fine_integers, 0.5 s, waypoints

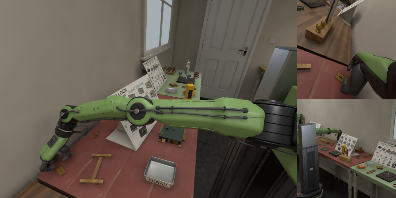R 165 -828 43, -9 -7 -99, 92 -39 -6, 14, tips 17 27 106, 17 67 107, 6 43 74, -10 40 66. Base. Camera 440 -391 550, -86 -23 -45, -27 96 3
16508,-82765,4275,26056,17313,-1823,1356,1694,2664,10629,1739,6719,10726,642,4322,7447,-1004,4031,6646,0,0,0

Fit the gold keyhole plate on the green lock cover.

16642,-82872,-543,25646,16535,-1928,1382,1650,2571,10629,1739,6719,10720,565,4326,7408,-1005,4105,6603,2,0,-3
